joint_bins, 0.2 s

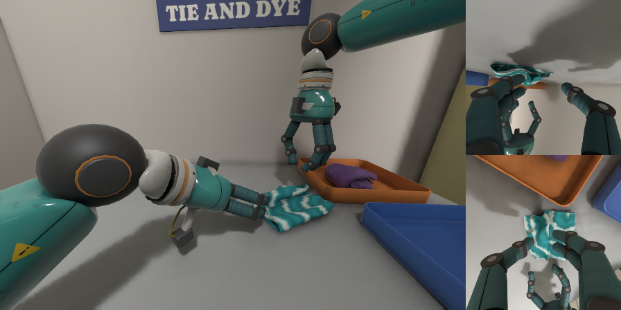R joints 107 51 -82 88 -82 81 27, 538 -109 93, -2 4 -100, -85 -53 -1, 28, tips 0 -23 145, 12 22 146, -12 22 146. L joints 26 15 -23 129 -163 67 93, 469 15 37, 66 -54 -52, 62 78 -2, 58, tips 0 38 146, 12 -37 147, -12 -37 147. Torso joints 428. Base. Head 6 17. Camera 195 10 208, 95 10 -29, 10 -99 0

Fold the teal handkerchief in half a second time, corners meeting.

128 128 128 128 128 128 128 58 128 128 128 128 128 128 128 128 128 134 135 130 127 144 131 122 71 128 120 128 128 136 128 128 136 128 128 128 128 128 128 128
